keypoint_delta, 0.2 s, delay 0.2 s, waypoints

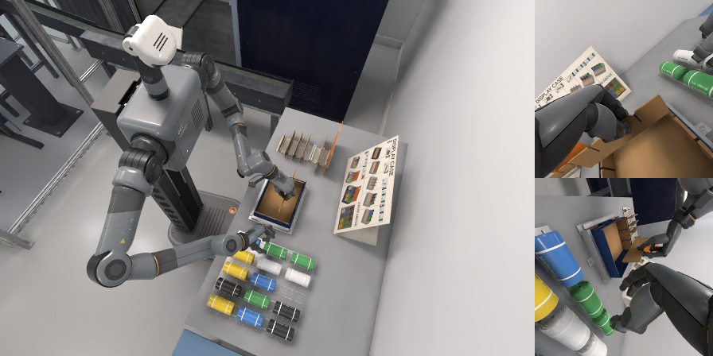R 19 1138 326, 60 76 -25, 37 1 93, 50, tips 17 14 124, 27 80 125, 6 80 125, -13 41 67. L 96 1138 532, 11 99 -5, -91 12 40, 0, tips 16 -41 123, 24 -54 125, 6 -54 124, -14 -42 56. Base. Camera 1275, 2 88 48, 100 -2 0

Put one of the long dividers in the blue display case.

R500500501501500503499499494t500499500i500500500m500500500r500500500 L501509501500500499499500499t505468484i498519491m500514492r500501501
